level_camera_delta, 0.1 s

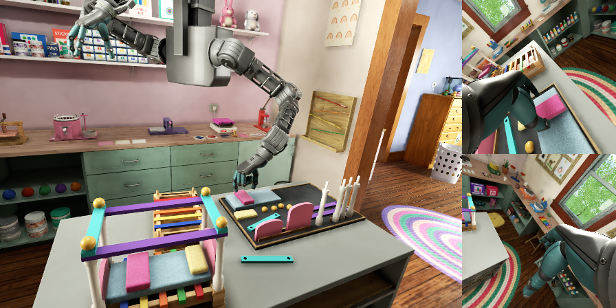R -448 -10 867, 0 100 0, -56 0 -83, 96, tips 15 -12 123, 21 106 124, 4 106 125, -13 107 122. L 82 433 842, 0 100 1, 91 0 41, 38, tips 15 -10 124, 15 -83 126, 6 -43 74, -10 -40 66. Base. Camera 507, 2 34 94, 100 -6 0

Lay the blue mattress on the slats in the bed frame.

R500500500 L499510498500500500499t500499500i500500500m500500500r500500500 B500500500
